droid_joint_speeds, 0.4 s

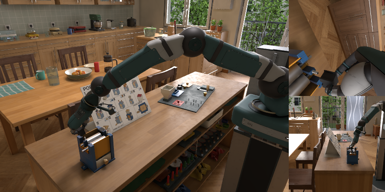R joints 48 60 63 20 -60, 546 -562 990, -23 -52 -82, 97 -4 -25, 9, tips 16 30 124, 16 63 126, 7 45 63. Torso joints 739. Base. Camera 876 128 1474, -66 -63 -42, -69 72 1

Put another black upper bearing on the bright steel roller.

[0.00, 0.04, -0.01, -0.02, -0.01, 1.00, 0.000, 0.000, 0.000, 0.000, 0.000, 0.000, 0.000, 0.000, 0.000, 0.000, 0.000, 0.000, 0.000]
